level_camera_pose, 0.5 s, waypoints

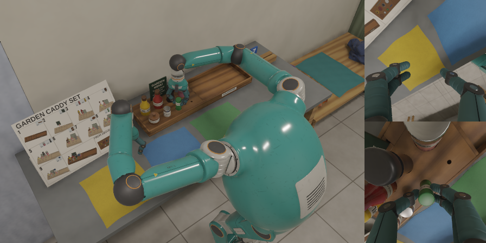R -24 1167 1182, 0 100 -1, 99 0 -14, 19, tips 0 -18 145, 12 18 146, -12 18 146. L -209 1070 809, 0 100 1, 100 0 -3, 60, tips 0 39 146, 12 -38 146, -12 -38 147. Base. Camera 2074, 0 74 67, 100 0 0
R494792545500600499599500486019t500500500i500500500m500500500 L448768452500600501600500497060t500500500i500500500m500500500 B500500500

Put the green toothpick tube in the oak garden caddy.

R494795546500600500599500485005t500513495i500490496m500491497 L448768452500600501600500498060t500501500
